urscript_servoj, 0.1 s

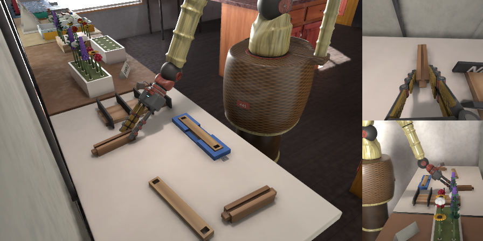R joints 29 3 92 62 150 29 15, 619 -245 35, 75 -13 -64, -17 -99 0, 35. Torso joints 306. Base. Camera 1081 458 628, -60 -57 -56, -66 75 -4
servoj([0.5026, 0.0522, 1.6047, 1.0858, 2.6124, 0.5121, 0.2542])
rq_move(187)
set_torso([0.306])
set_base([0.000, 0.000, 0.0000])

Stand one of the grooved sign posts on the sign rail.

servoj([0.5009, 0.0266, 1.5987, 1.1078, 2.6078, 0.5035, 0.2614])
rq_move(254)
